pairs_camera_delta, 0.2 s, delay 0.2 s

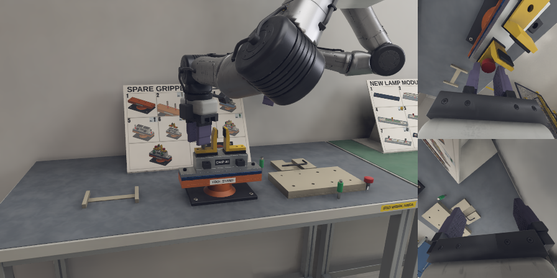R 219 -145 1141, -22 92 32, 20 -28 94, 94. L -26 -2 807, 0 96 28, 60 22 -76, 29. Base. Camera 392, 0 -96 -28

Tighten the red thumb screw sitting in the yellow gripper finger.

R: position x=+0 y=+0 z=+0 | L: position x=+3 y=+1 z=-3 rotation rx=+0.1 ry=-17.5 rz=-4.8 grip=-29 | base forward=+0 left=+0 turn_left=+0.0
